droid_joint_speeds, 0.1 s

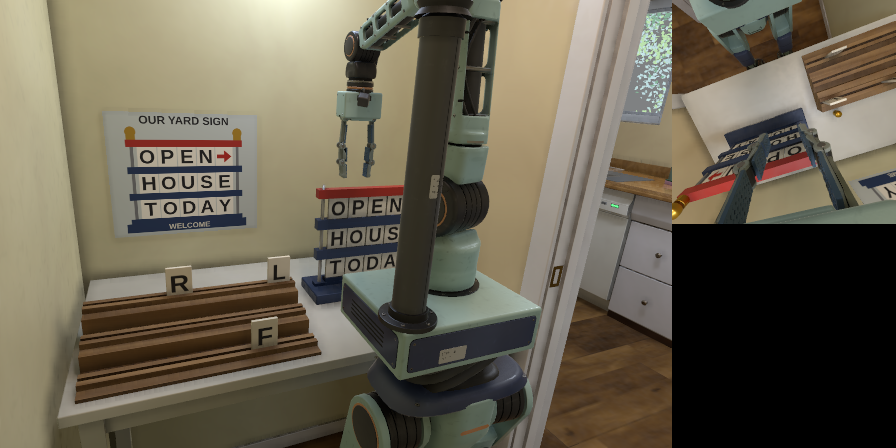R joints -17 -3 -14 112 -1 71 7, 388 12 385, -1 -1 -100, 7 100 -1, 50. Torso joints 434. Base. Camera -571 482 572, 87 -39 -30, -39 -92 6

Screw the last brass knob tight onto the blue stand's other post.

[-0.01, 0.02, 0.01, -0.02, 0.00, 0.00, 0.02, 0.64, 0.000, 0.000, 0.000, 0.00]
